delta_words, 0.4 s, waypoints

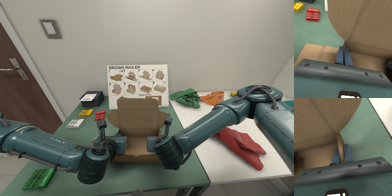R 57 404 286, 1 73 68, 100 0 -2, 10. L -131 384 295, -1 56 83, 100 1 0, 3. Base. Camera 426, 0 52 85, 100 0 0

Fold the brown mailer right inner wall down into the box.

R right 1 down 11 away 2 tipaway 3 tipright 1 close 10 L right 1 down 1 away 1 tipaway 0 open 23 B500500500
